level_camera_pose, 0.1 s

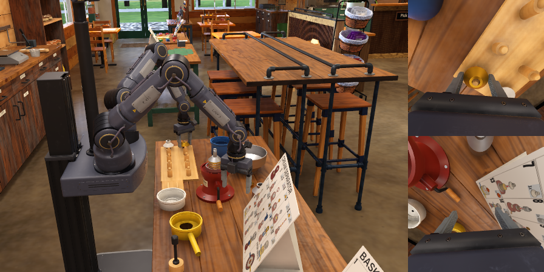R 111 719 1290, 1 100 0, 86 0 -51, 89. L -120 822 1971, 0 100 0, -80 0 -61, 57. Base. Camera 1602, -1 37 93, 100 2 0
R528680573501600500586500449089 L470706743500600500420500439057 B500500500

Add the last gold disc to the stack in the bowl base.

R528680573500600500586500449089 L470704743500600500420500439051
